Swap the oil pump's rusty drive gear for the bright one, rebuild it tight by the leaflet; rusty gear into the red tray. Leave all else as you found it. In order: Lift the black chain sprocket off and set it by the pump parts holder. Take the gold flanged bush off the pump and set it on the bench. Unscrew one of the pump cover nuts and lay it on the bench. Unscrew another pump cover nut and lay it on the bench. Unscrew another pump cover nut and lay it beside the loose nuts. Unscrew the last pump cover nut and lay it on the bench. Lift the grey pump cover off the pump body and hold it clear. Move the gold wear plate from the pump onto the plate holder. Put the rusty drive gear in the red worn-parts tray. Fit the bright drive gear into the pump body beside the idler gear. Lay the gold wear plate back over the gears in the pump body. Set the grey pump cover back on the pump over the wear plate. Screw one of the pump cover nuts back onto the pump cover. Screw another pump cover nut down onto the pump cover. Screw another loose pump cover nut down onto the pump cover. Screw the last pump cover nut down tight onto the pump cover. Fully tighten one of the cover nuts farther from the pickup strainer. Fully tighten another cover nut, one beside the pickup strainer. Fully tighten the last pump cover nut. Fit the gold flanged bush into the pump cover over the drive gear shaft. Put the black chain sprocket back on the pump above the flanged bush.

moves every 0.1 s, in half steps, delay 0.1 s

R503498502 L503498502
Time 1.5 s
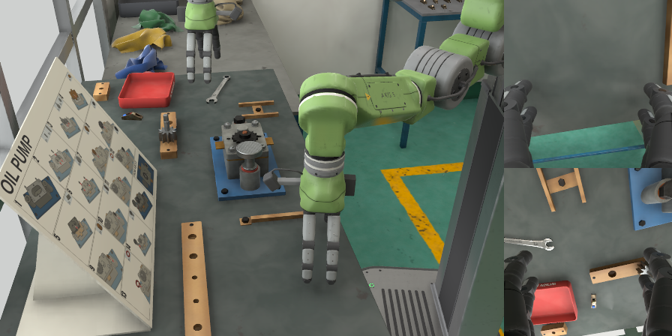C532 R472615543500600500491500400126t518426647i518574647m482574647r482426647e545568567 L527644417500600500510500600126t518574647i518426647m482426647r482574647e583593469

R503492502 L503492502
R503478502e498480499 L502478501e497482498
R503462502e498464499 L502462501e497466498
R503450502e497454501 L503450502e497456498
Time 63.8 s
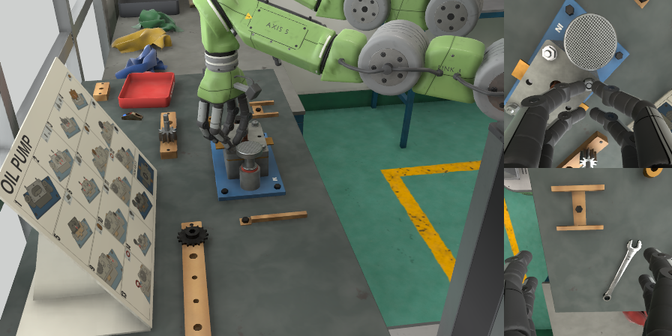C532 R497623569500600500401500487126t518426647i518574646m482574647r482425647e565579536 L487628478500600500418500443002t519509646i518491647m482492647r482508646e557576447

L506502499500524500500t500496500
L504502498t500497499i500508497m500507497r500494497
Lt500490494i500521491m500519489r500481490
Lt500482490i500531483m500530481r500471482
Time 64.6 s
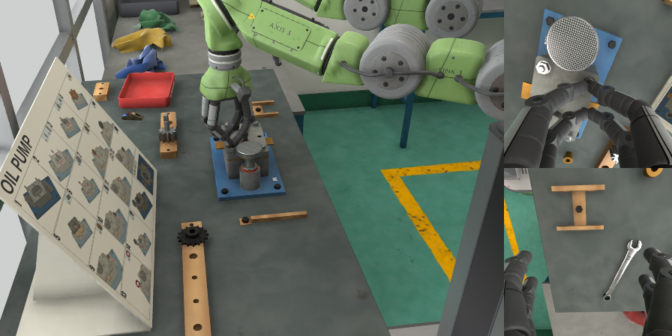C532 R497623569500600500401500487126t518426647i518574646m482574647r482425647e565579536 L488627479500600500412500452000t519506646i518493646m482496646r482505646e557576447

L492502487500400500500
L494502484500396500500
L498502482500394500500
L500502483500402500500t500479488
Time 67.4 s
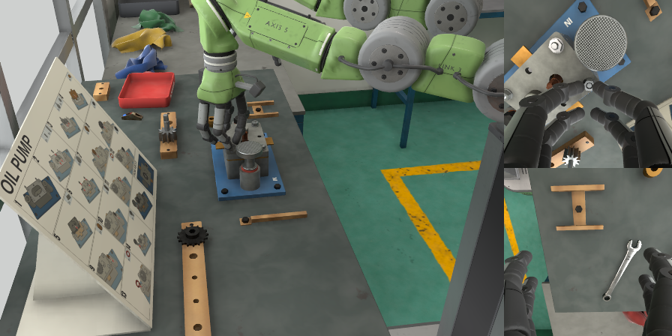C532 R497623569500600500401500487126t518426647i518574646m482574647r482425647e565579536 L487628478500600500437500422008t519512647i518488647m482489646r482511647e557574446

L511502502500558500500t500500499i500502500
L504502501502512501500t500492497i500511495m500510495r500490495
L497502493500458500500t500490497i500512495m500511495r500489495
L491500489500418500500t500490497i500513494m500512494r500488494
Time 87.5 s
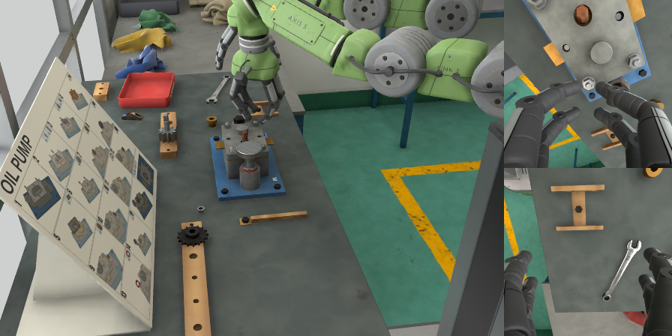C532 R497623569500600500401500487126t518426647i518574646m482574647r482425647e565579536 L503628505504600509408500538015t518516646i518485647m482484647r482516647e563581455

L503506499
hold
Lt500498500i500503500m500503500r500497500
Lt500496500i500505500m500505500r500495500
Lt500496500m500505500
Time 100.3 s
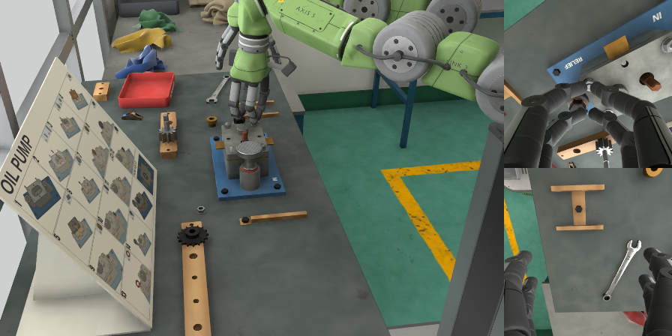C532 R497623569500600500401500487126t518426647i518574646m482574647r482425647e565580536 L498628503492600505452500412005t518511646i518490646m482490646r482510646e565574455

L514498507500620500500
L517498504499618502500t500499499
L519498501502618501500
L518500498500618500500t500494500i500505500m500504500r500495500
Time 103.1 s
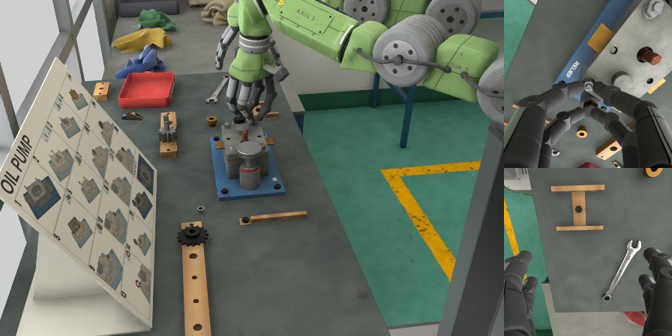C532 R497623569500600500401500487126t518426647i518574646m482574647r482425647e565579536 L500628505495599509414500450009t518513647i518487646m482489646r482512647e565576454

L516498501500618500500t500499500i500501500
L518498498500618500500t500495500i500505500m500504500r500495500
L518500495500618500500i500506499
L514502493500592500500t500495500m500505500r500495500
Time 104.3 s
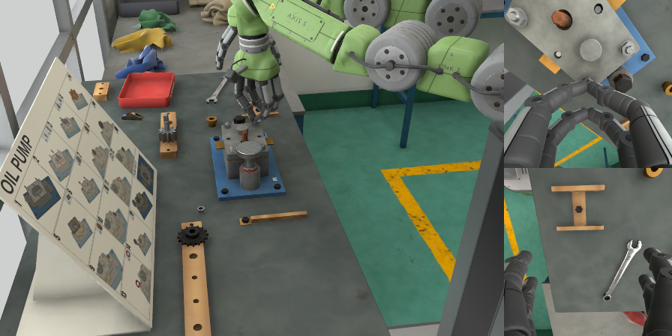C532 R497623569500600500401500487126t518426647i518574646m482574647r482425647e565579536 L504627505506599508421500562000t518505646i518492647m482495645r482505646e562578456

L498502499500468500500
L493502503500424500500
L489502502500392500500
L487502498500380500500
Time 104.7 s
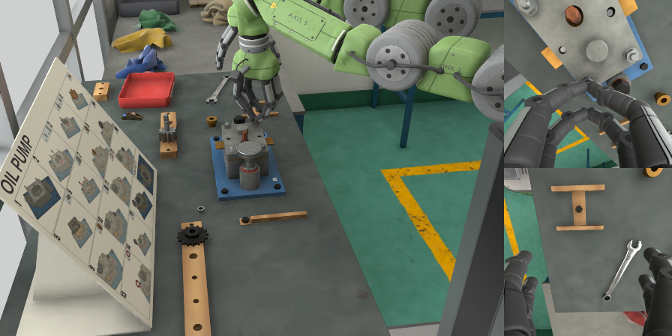C532 R497623569500600500401500487126t518426647i518574646m482574647r482425647e565579536 L503627505504600509408500540000t518505646i518492647m482495645r482505646e563578455

L486502495500378500500
L488502492500378500500
L491502489500380500500
L492502487500380500500
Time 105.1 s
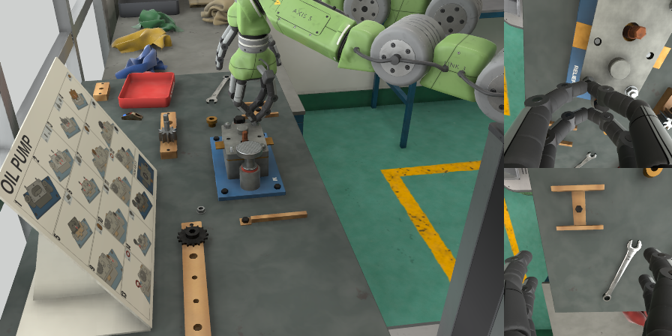C532 R497623569500600500401500487126t518426647i518574646m482574647r482425647e565579536 L500627505496600509410500456000t518506646i518492647m482495645r482505646e564575455

L494502484500380500500
L498502482499378502500
L500502486499406502500t500481489i500530482m500527484r500473483
L503502492500454500500t500491494i500517491m500514492r500486492
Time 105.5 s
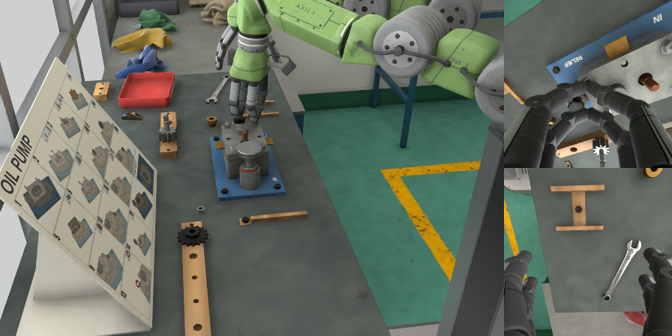C532 R497623569500600500401500487126t518426647i518574646m482574647r482425647e565579536 L497627502490600501485500401000t518506646i518492647m482495645r482505646e565571455

L506502499500514500500t500502499i500502498m500499499r500501499
L507500507500572500500t500506500i500495500m500493501r500507501
L510500510500606500500t500507501
L510500510502616501500i500494501
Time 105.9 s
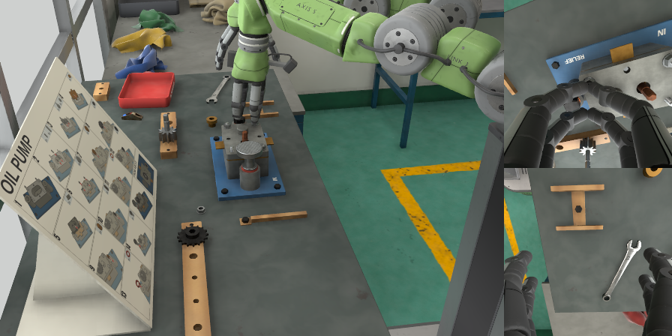C532 R497623569500600500401500487126t518426647i518574646m482574647r482425647e565579536 L498627503491600504462500408002t518509646i518491646m482492646r482508646e565572455

L512498508502618501500i500497501
L515498506500618500500t501500500i500499500
L517498504500620500500t500499500i500501500
L518500502500618500500i500501500
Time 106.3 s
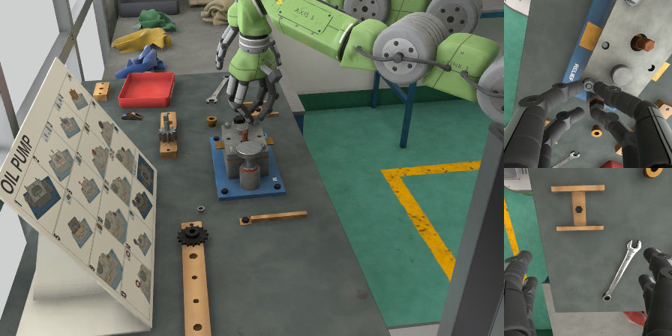C532 R497623569500600500401500487126t518426647i518574646m482574647r482425647e565579536 L500627505496600509409500459010t518513647i518487647m482488646r482512647e565575454

L517500500500618500500t500495500i500505500m500505500r500495500
L516500494502618501500i500505500
L513500492502594501500t501500500i500502500r500494500
L509500494500550500500t500502500i500500499m500505500r500495500
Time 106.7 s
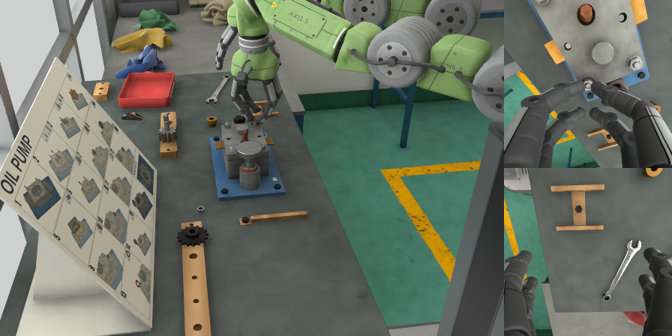C532 R497623569500600500401500487126t518426647i518574646m482574647r482425647e565579536 L504628505505599509414500551004t519509647i518489647m482492647r482508647e563577455

Lt500494498i500510496m500508497r500491496
L501500498500496500500t499492497m500508496
L497500501500466500500
L493502503500422500500t500496498i500510496m500508495r500492495
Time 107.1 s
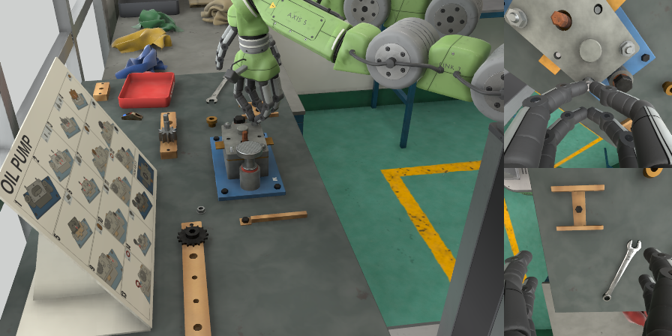C532 R497623569500600500401500487126t518426647i518574646m482574647r482425647e565579536 L504627505506600508421500561000t519506645i518492646m482494647r482506647e563577455

L489502502500392500500t500495498i500511496m500510496r500490495
L487502501500382500500t500494498i500512495m500511495r500489495
L486502495500380500500t500493497i500513494m500512495r500488494
L487502494502380501500t500492496i500514493m500513493r500487493
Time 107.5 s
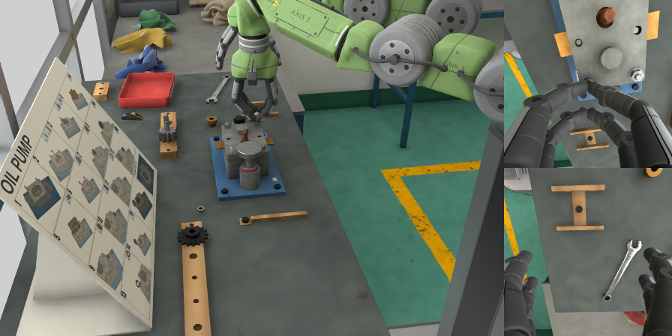C532 R497623569500600500401500487126t518426647i518574646m482574647r482425647e565579536 L502627505500600510400500498000t518506646i518492646m482494646r482505646e564575455

L490502490502378501500t500491496i500516493m500514493r500485493
L492502487500378500500t500490495i500517492m500515492r500484492
L493502486500380500500t500489495i500518491m500516492r500483491
L497502483500380500500t500488494i500519490m500518491r500482490
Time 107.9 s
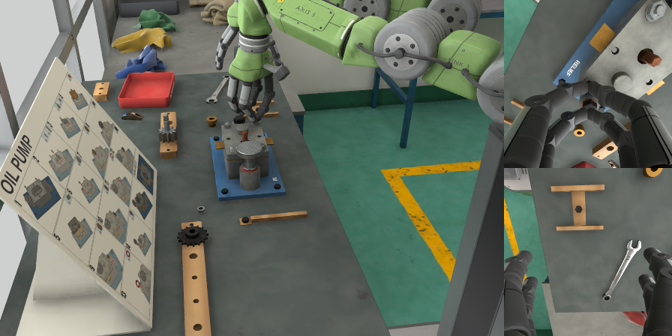C532 R497623569500600500401500487126t518426647i518574646m482574647r482425647e565579536 L498627504492600505446500416000t518506646i518493646m482494645r482505646e565571455

L500502486500406500500t500490495i500517491m500516492r500484492
L501500491t500496497i500509495m500507496r500493496
L504500498500516500500t500503500i500499499m500497500r500503500
L506500506500572500500t500505501i500495500m500494501r500507501
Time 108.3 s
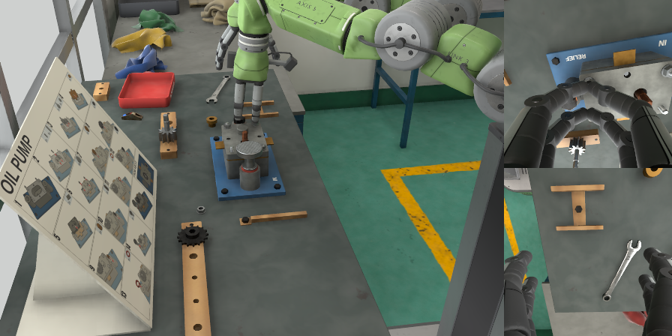C532 R497623569500600500401500487126t518426647i518574646m482574647r482425647e565579536 L497627502490600501493500400000t518507645i518493646m482494645r482506646e565569455

L508498510500606500500t500505501i500494501
L510498510502616501500t500505502m500496501
L512500508502618501500i500498501
L514500507500618500500
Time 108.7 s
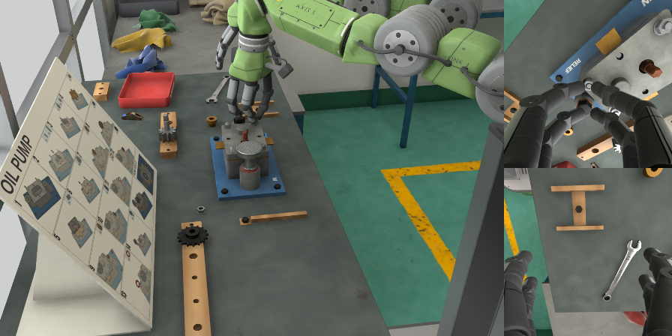C532 R497623569500600500401500487126t518426647i518574646m482574647r482425647e565579536 L499627504493600507434500424007t518511646i518488646m482489646r482511647e565572454

L517498504499618502500
L518496502502618501500t500499500
L518498498500618500500t500494499i500505500m500505500r500495500
L517500492500618500500
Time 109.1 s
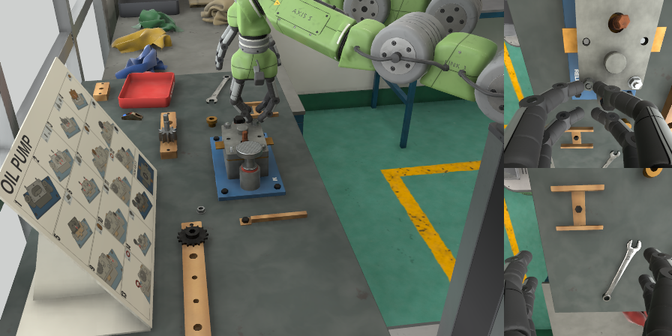C532 R497623569500600500401500487126t518426647i518574646m482574647r482425647e565579536 L502627505500600510400500501009t518513647i518487647m482488646r482512647e564575454

L514502493500594500500t500494500i500506500r500495500
L508500496500546500500t500501500i500500499m500505500r500495500
L504502498500512500500t500494497i500511495m500509496r500490496
Lt500493497i500513495m500511495r500488495
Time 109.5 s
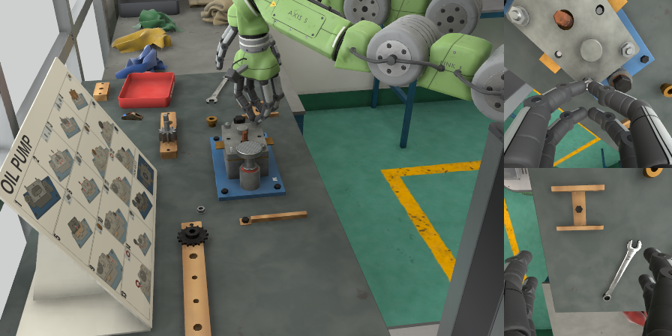C532 R497623569500600500401500487126t518426647i518574646m482574647r482425647e565579536 L504627505506600507421500561000t518507646i518491647m482493647r482507647e563576455

Lt500492497i500514495m500512494r500488494
Lt500492497i500515494m500513494r500487494
L503502499501496498500t500491496i500516493m500514493r500486493
L499502502501468498500t500490495i500517492m500515492r500485492
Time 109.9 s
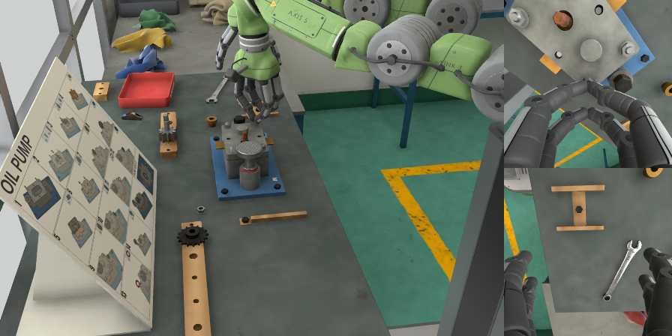C532 R497623569500600500401500487126t518426647i518574646m482574647r482425647e565579536 L504627505506600507421500561000t518506646i518492647m482494646r482506646e563576455

L493502503500424500500t500489494i500518491m500516491r500484491
L489502502500392500500t500488494i500519490m500517491r500483490
L487502501502380501500i500521489m500518490r500482490
L488502497502378501500t500486493i500522489m500519490r500480489
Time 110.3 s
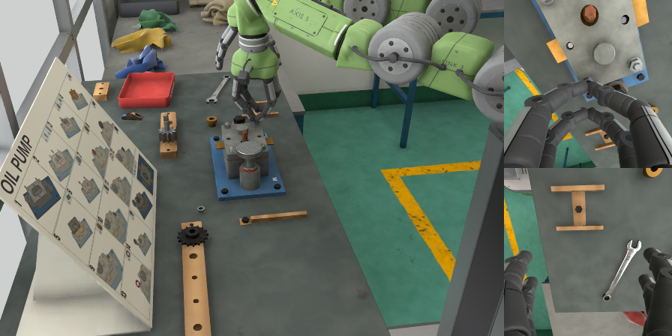C532 R497623569500600500401500487126t518426647i518574646m482574647r482425647e565579536 L502627505501600510400501509000t518506646i518492646m482495646r482505646e564574455

L487502494500380500500i500523488m500520489r500479489
L488504489500380500500t500484492i500524487m500522488r500478488e503498502
L490504486500378500500t500484491i500525486m500523487r500477487e503502502
L494504484500378500500t500483491i500526485m500524486r500476486e502502504
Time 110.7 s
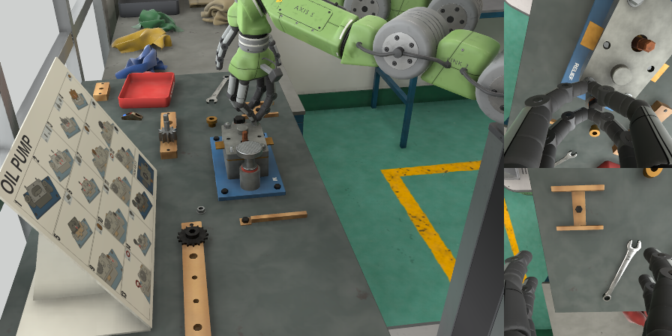C532 R497623569500600500401500487126t518426647i518574646m482574647r482425647e565579536 L499627504493600507429500430000t518506646i518493647m482495646r482505646e565573454

L497504483500378500500t500482490i500527484m500525485r500475485e499500504
L500502486500406500500t500484491i500525486m500522487r500477487e499500504
L503502492500454500500t500492496i500514493m500511494r500489494
L504502501500514500500t500502499i500500498m500498499r500502499
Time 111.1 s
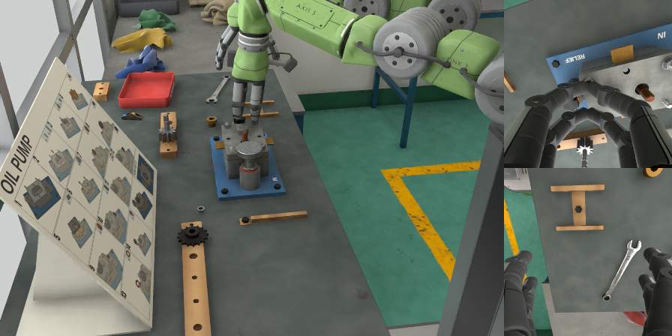C532 R497623569500600500401500487126t518426647i518574646m482574647r482425647e565579536 L497627502490600501490500400000t518506646i518493647m482495646r482505646e565573455

L506500506499572502500t500506500i500495500m500493501r500507501
L509500508499606502500t500506501r500506501
L510500510500616500500i500495501
L513500509500618500500i500498501
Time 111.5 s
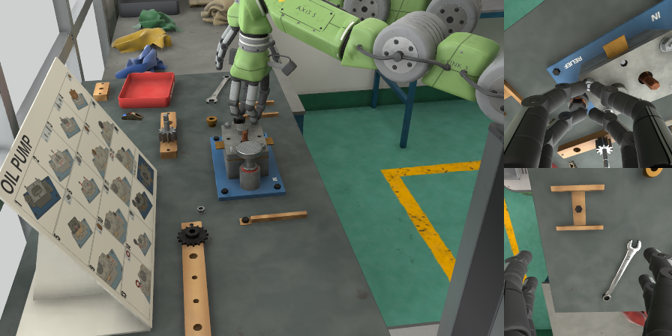C532 R497623569500600500401500487126t518426647i518574646m482574647r482425647e565579536 L498627504492600505443500418006t518511646i518489646m482489646r482511646e565576455

L514498507502618501500
L517498504502618501500
L517498500500618500500
L517498497500620500500t500494500i500506500m500505500r500495500
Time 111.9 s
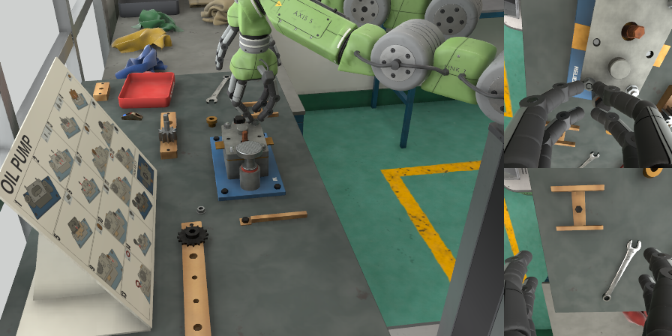C532 R497623569500600500401500487126t518426647i518574646m482574647r482425647e565579536 L501627505499599510400500490009t518512647i518488647m482488647r482512647e564578455

L518500495500620500500
L513502495500594500500t500496500i500506500m500505500r500495500
L508502496500550500500t500499499i500503499
L505502496500512500500t500492496i500513494m500510495r500490495
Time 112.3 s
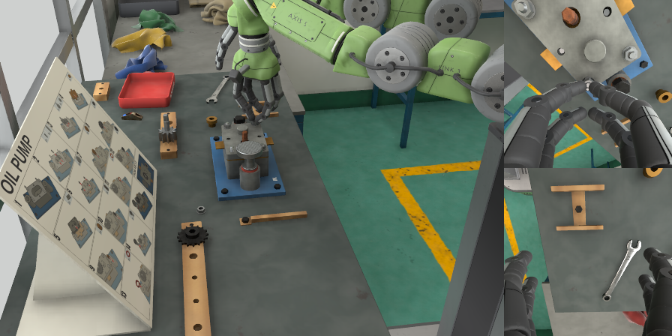C532 R497623569500600500401500487126t518426647i518574646m482574647r482425647e565579536 L504627505506600508420500561001t518508647i518491648m482493647r482507647e562579456

L501504498500496500500t500491496i500514493m500511494r500488494
L497502501500466500500t500491496i500514494m500512494r500488494
L493502503501422498500t500491496i500515493m500512494r500487494
L489502502501390498500t501490496i500516493m500513494r500486494
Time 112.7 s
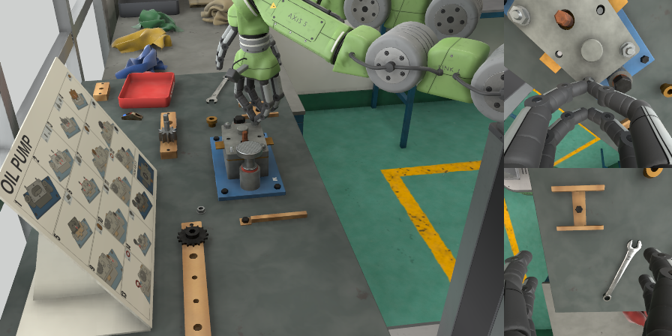C532 R497623569500600500401500487126t518426647i518574646m482574647r482425647e565579536 L504627505505600508416500555000t518506646i518492647m482494646r482506646e563579455

L487502501500380500500t501489495i500518492m500515493r500485493
L488502497500378500500t501488494i500519491m500516492r500484492e508496496
L488504492500378500500i500520490m500517491r500483491e504500501
L488504489500378500500t500486493i500521489m500518491r500482490e503496502
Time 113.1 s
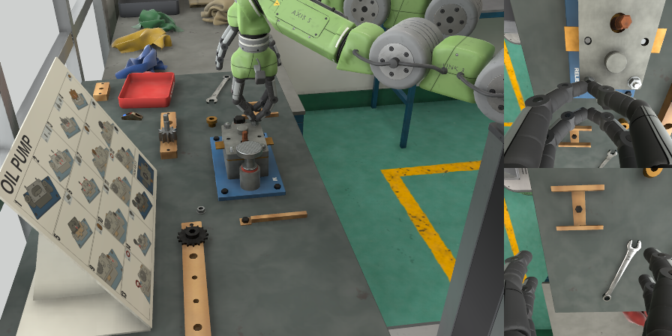C532 R497623569500600500401500487126t518426647i518574646m482574647r482425647e565579536 L500627505497599510406500466000t518506646i518493647m482494646r482505646e564577455

L492504487500378500500i500522488m500519490r500481490
L494504484500378500500t500485492i500524487m500521489r500480489
L497504483500378500500t500484491i500525486m500522488r500478488
L500502486500406500500t500486492i500522487m500519489r500481489
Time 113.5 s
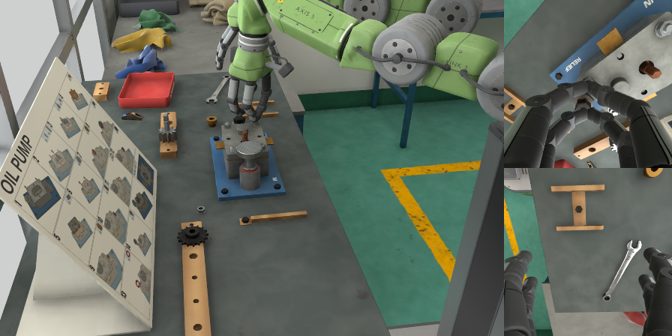C532 R497623569500600500401500487126t518426647i518574646m482574647r482425647e565579536 L498627503491600504465500406000t518506646i518493647m482495645r482505646e565573455

L503502492499454502500t500494496i500512493m500509495r500491495
L506502499499514502500t500503500i500500499m500498500r500503500
L506500506500570500500t500506501i500495500m500493501r500507501
L509500508500606500500t501506501i500494500m500494501
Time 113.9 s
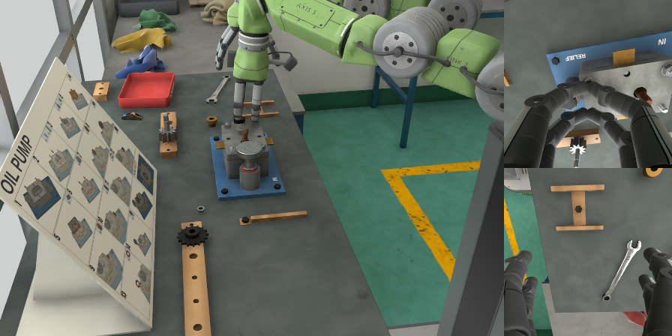C532 R497623569500600500401500487126t518426647i518574646m482574647r482425647e565579536 L497627502490600502481500402000t518507646i518493646m482493646r482507646e565574455

L510500510500616500500t501506501i500494501
L513500509500618500500i500498500
L514498507502618501500
L517498504502618501500t500499500
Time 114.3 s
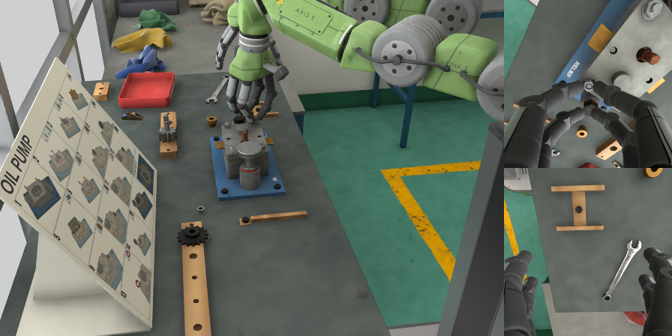C532 R497623569500600500401500487126t518426647i518574646m482574647r482425647e565579536 L499627505494600507420500440010t519513647i518487646m482488646r482512647e565576455

L517498500500618500500
L518498498500618500500t500494500i500504500m500505500r500495500
L518500495500618500500
L514502493500592500500t500494500i500504500r500495500
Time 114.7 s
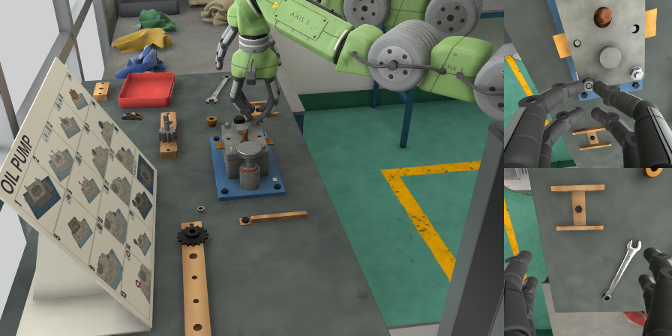C532 R497623569500600500401500487126t518426647i518574646m482574647r482425647e565579536 L503627505503600509406500533005t519511647i518489646m482490647r482510647e563578455

L508500496500546500500t500501500i500502500m500505500r500495500
Lt500493497i500510496m500509496r500490496
Lt500492496i500511495m500511495r500489495
Lt500491496i500512495m500511494r500488494
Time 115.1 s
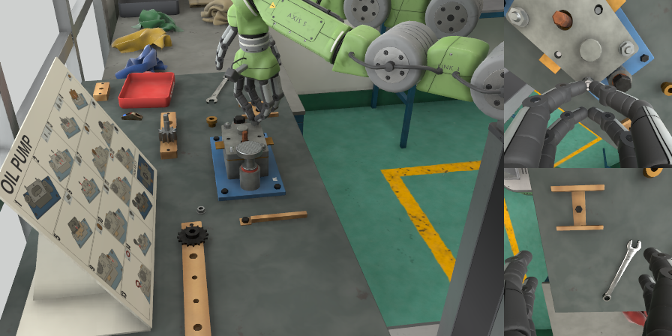C532 R497623569500600500401500487126t518426647i518574646m482574647r482425647e565579536 L504627505506600508421500561000t519506646i518492646m482494646r482506647e562578456

Lt500492497i500512495m500512494r500488494
L501502498500496500500t500491496i500514494m500513494r500487493
L498502499500470500500t500490496i500515493m500514493r500485493
L493502503500424500500t500490495i500517492m500516492r500484492
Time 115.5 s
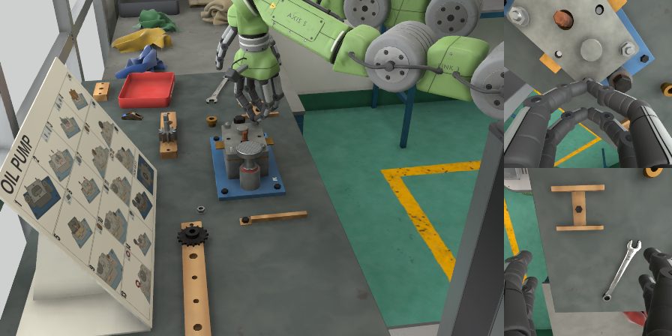C532 R497623569500600500401500487126t518426647i518574646m482574647r482425647e565579536 L504627505506600508419500559000t519505646i518492646m482494646r482505646e562578456

L489502502500392500500t500489494i500518491m500517491r500483491
L488502499500382500500t500488494i500519490m500518490r500482490e507502497
Re497504501 L488502497502380501500t500487493i500520489m500519489r500481489e507500497
L488502492502378501500t500486493i500521489m500520489r500480489
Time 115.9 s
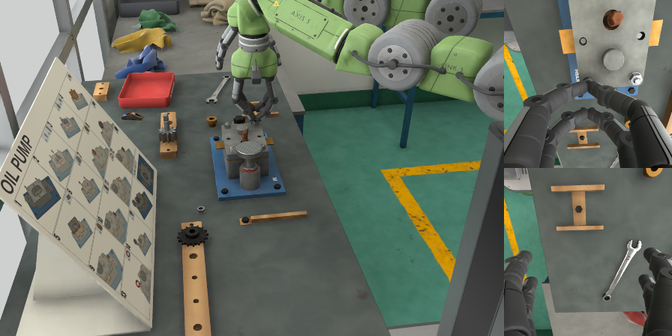C532 R497623569500600500401500487126t518426647i518574646m482574647r482425647e565579536 L501627505499600509401500487000t519506646i518492646m482495646r482505646e564578455

L490502490500378500500t500485492i500522488m500521488r500479488
L492502487500380500500t500484492i500524487m500522488r500477487
L494502484500380500500t500483491i500525486m500523487r500476486
L497502483500380500500t500483490i500526485m500524485r500475485
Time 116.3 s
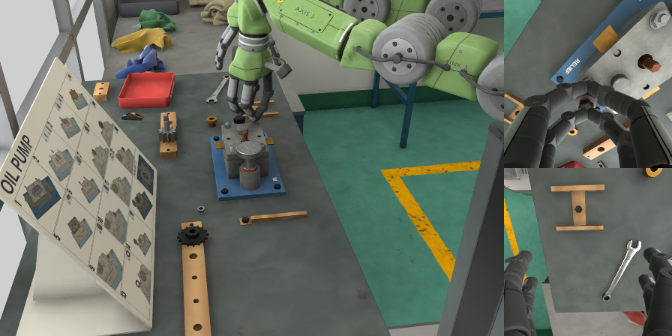C532 R497623569500600500401500487126t518426647i518574646m482574647r482425647e565579536 L498627503491600504455500411000t519506646i518492646m482495646r482505646e565574455

L500502486500406500500t500485491i500523487m500522487r500478487
L503502492500454500500t500493496i500513494m500511494r500489494
L504500501500514500500t500503500i500501499m500498500r500502499
L507500507502572501500t500506501i500496501m500493501r500507501
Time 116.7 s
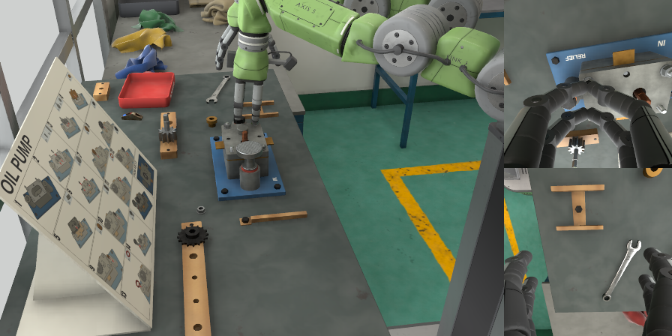C532 R497623569500600500401500487126t518426647i518574646m482574647r482425647e565579536 L497627502491600500493500400000t519506646i518492646m482494645r482505646e565572455

L508500510502606501500t500507501i500495501
L510500510500616500500t500507501
L512500508500618500500t500505501
L514498507502620501500
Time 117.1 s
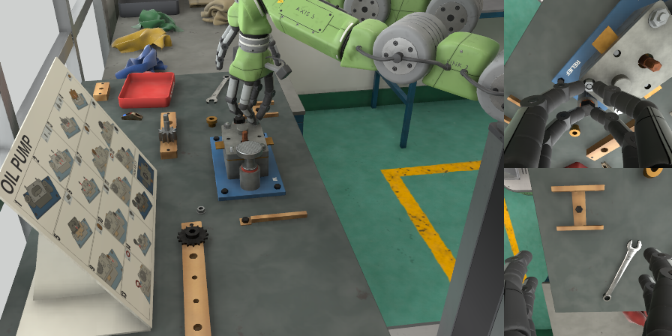C532 R497623569500600500401500487126t518426647i518574646m482574647r482425647e565579536 L499627504494600507427500432009t519513647i518488647m482488646r482511647e565575455

L517498504502618501500t500499500
L519498501500618500500t500498500e491514503
L517498497500618500500t500494500i500505500m500505500r500495500
L516500494500618500500
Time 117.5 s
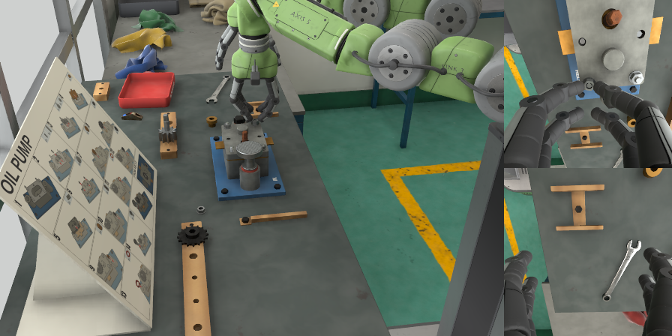C532 R497623569500600500401500487126t518426647i518574646m482574647r482425647e565580536 L502627505502600510401500512009t519513647i518488647m482488646r482512647e564577455

L513500495502594501500t500500499i500506500r500494500
L511500495500550500500t500502499i500500499m500505500r500495499
L505502496500514500500t500494498i500509496m500506497r500493497
L501502498500496500500t500491498i500510495m500508496r500492496
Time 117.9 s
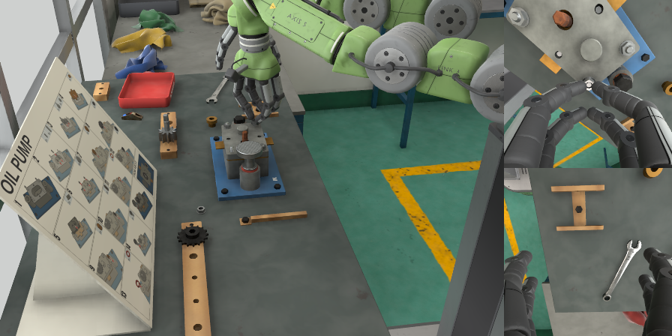C532 R497623569500600500401500487126t518426647i518574646m482574647r482425647e565580536 L504627505506600508422500562004t519511646i518491647m482493647r482506647e562579456

L497500501500466500500t500492498
L493500503500422500500t500495498i500509496m500508496r500492496
L489500502500392500500t500495498i500511496m500509496r500491496
L486502500500382500500t500494497i500512495m500510495r500490495
